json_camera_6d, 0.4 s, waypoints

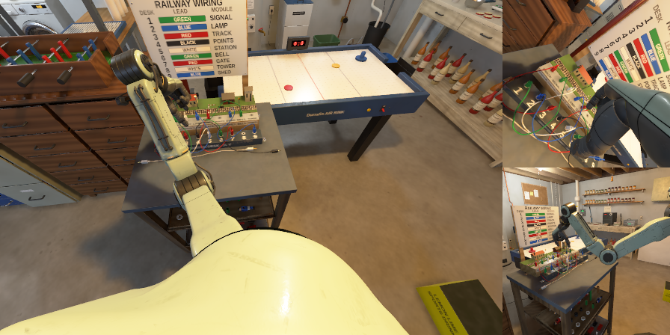R -251 -202 713, 33 54 78, -20 -76 61, 52, tips 20 8 149, 19 105 150, 7 53 90, -14 48 80. Base. Camera 668, 0 -58 -81
{"arm": {"position": [-0.251, -0.202, 0.713], "rotation": [-0.924, 0.355, 0.144, -0.197, -0.764, 0.614], "gripper": 0.052, "thumb": [0.020, 0.008, 0.149], "index": [0.019, 0.105, 0.150], "middle": [0.007, 0.053, 0.090], "ring": [-0.014, 0.048, 0.080]}, "base": [0.000, 0.000, 0.000]}

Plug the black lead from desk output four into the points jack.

{"arm": {"position": [-0.164, -0.183, 0.736], "rotation": [-0.925, 0.320, 0.203, -0.168, -0.825, 0.539], "gripper": 0.031, "thumb": [0.021, 0.021, 0.131], "index": [0.022, 0.087, 0.130], "middle": [0.007, 0.053, 0.090], "ring": [-0.014, 0.048, 0.080]}, "base": [0.000, 0.000, 0.000]}
